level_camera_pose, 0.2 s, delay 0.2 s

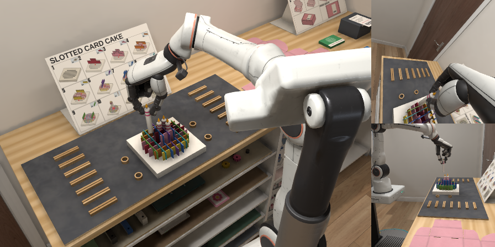R -142 677 842, -6 100 2, -98 -6 17, 2, tips 22 49 176, 23 82 177, 9 64 90, -15 60 80, -31 60 72. Base. Camera 914, -3 66 75, 100 4 0
R465669461494600502402494517002t500500500i500500500m500500500r500500500l500500500 B500500500

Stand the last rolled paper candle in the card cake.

R473670472495600501401495515000t501510497i501490497l501499501
